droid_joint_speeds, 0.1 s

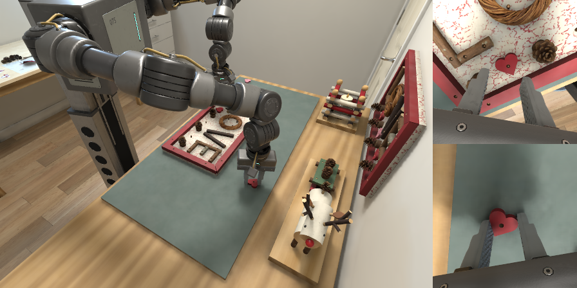R joints 92 22 -120 63 -65 15 35, 635 -285 28, 0 0 -100, -99 -15 0, 32. L joints 102 12 -114 112 -66 3 -53, 450 93 84, 0 0 -100, -88 -48 0, 40. Torso joints 754. Base. Camera 619 -780 630, -15 72 -68, 98 21 0

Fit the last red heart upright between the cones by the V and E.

[0.00, 0.03, 0.04, 0.06, 0.00, -0.06, 0.10, 1.00, 0.04, 0.29, -0.06, 0.11, 0.02, -0.04, -0.29, 0.58, 0.000, 0.000, 0.000, 0.00]
